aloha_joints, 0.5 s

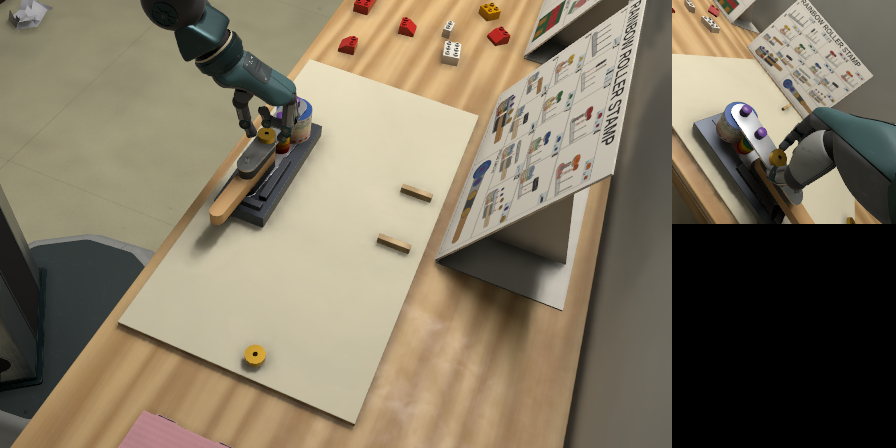R joints 21 70 127 -54 0, 417 -121 105, 0 0 -100, 93 -36 0, 17, tips 15 25 124, 15 69 125, 7 44 72. Torso joints 858. Base. Camera 289 -805 763, 22 59 -78, 97 -24 10
[0.368, 1.217, 2.219, -0.936, 0.000, 0.18, 0.015, 0.025, 0.124, 0.015, 0.069, 0.125, 0.007, 0.044, 0.072, 0.858, 0.000, 0.000, 0.000]

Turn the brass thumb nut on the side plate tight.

[0.369, 1.216, 2.216, -0.931, -0.001, 0.13, 0.015, 0.028, 0.124, 0.015, 0.066, 0.125, 0.007, 0.044, 0.074, 0.858, 0.000, 0.000, 0.000]
